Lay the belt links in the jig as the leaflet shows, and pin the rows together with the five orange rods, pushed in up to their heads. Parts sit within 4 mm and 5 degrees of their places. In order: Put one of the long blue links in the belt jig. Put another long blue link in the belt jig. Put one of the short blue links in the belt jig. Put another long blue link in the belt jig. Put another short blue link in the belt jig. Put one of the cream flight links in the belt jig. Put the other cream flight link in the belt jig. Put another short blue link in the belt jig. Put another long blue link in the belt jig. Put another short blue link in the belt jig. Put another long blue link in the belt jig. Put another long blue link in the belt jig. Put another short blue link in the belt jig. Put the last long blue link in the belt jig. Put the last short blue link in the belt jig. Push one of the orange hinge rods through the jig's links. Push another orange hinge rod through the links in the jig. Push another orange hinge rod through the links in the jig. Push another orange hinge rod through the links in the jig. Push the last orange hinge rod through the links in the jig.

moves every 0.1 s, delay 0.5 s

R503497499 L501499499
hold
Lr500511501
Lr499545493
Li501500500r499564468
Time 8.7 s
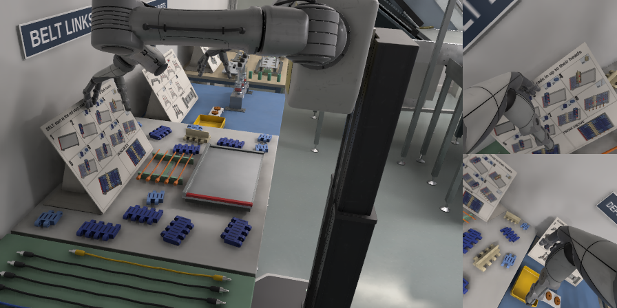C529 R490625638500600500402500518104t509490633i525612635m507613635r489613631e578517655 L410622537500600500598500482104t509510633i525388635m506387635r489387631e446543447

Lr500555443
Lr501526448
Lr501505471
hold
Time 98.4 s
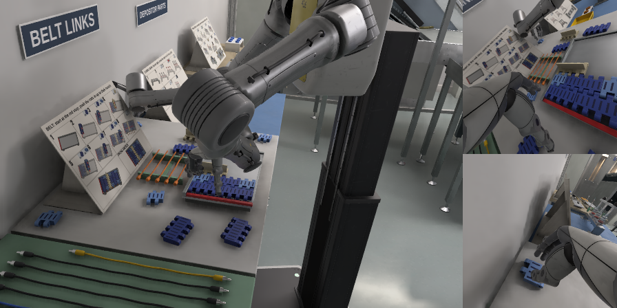C529 R405672630471595511523496597029t515528634i526573636m507573635r489543571e502620594 L490657486500600499570500429104t509510633i526388635m506387636r489456571e496562393

Rt499493500i500507500m500507500
Rt498490500i500510500m500510500
Rt498489500i500511500m500511500
Rt498490500i500510500m500510500
hold
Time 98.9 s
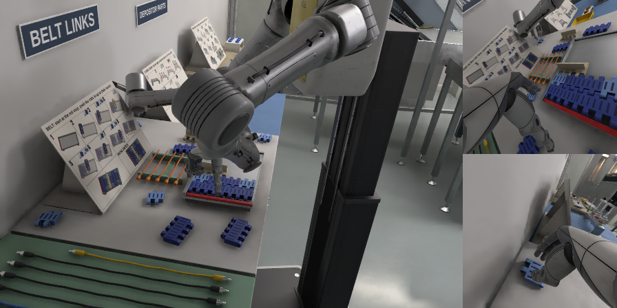C529 R405672630471595511523496597029t515528634i526573636m507573635r489543571e502620594 L489657486500600499570500429104t509510633i526388635m506387636r489456571e496562393

hold
hold
hold
hold
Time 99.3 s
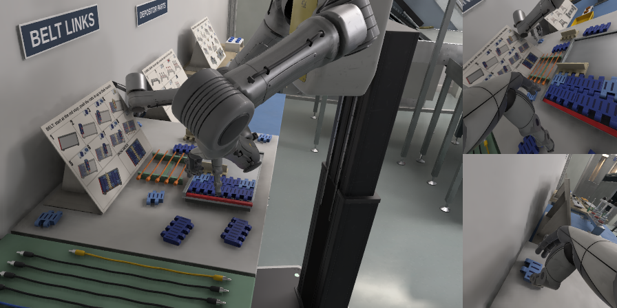C529 R405672630471595511523496597048t513519634i526583636m507583635r489543571e502620594 L489657486500600499570500429104t509510633i526388635m506387636r489456571e496562393

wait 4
R501500500
R501502499
R501504499
R501505499
R501505499
R502505499
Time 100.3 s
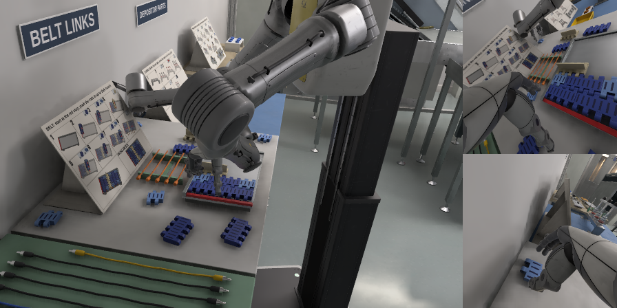C529 R405672630471595511523496597061t512512634i526589636m507589635r489543571e502620594 L489657486500600499570500429104t509510633i526388635m506387636r489456571e496562393

R501504500
R501505500
R501505500
R502505500
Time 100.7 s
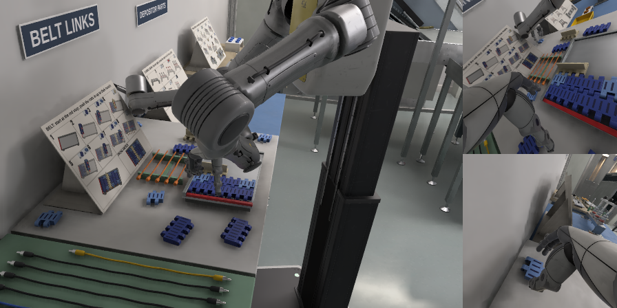C529 R405674630471595511523496597061t512512634i526589636m507589635r489543571e502619594 L489657486500600499570500429104t509510633i526388635m506387636r489456571e496562393

R501504500
R501505499
R501505499
R502505500
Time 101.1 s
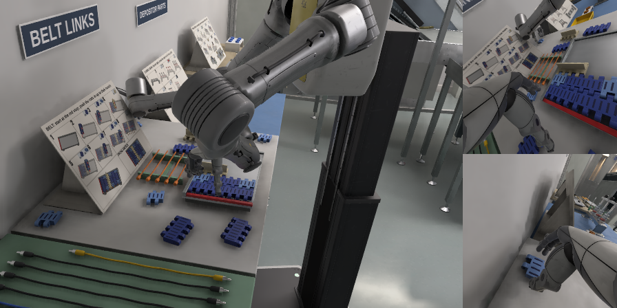C529 R405677630471595511523496597061t512512634i526589636m507589635r489543571e501619593 L489657486500600499570500429104t509510633i526388635m506387636r489456571e496562393

R502503500
R501501500
hold
R501499500
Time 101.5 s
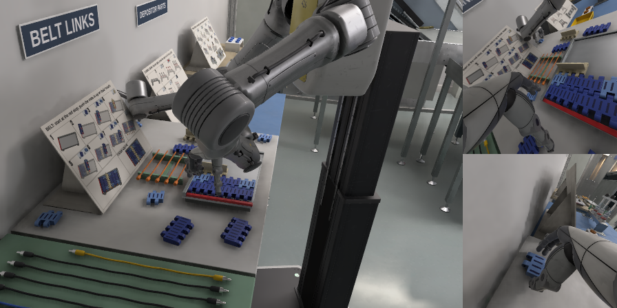C529 R405680630471595511523496597061t512512634i526589636m507589635r489543571e501619593 L489657486500600499570500429104t509510633i526388635m506387636r489456571e496562393

hold
Rt501505500i500497500m500497501
Rt501506500i500495500m500495500
Rt501506500m500495500
Rt501505500i500495500m500495500
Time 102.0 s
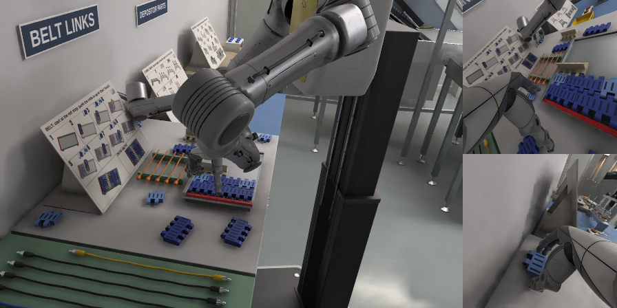C529 R405681630471595511523496597061t512513634i526589636m507589635r489543571e501619592 L489657486500600499570500429104t509510633i526388635m506387636r489456571e496562393

Rt501504500i500495500m500495500
R501499500t501504500i500495500m500495500
Rt500500499i500499500m500499500
Rt500505499i499498499m500499499
Rt501510498i499496499m500497499r500500497
Rt501513498i499495499m500495498
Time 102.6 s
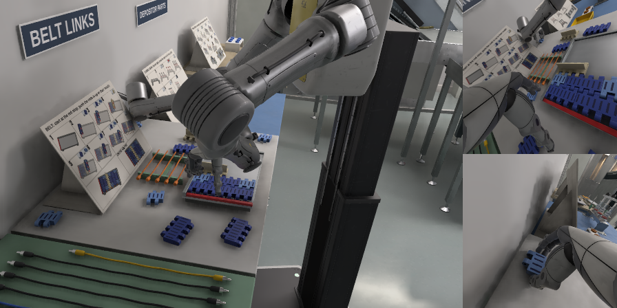C529 R405681630471595511523496597049t513519634i526584636m507584635r489543571e501619592 L489657486500600499570500429104t509510633i526388635m506387636r489456571e496562393

Rt501512498m500495499r500500497
Rt501511499i500494500m500494499r500500497
Rt500511498i500494499r500500497
Rt500511498r500500497
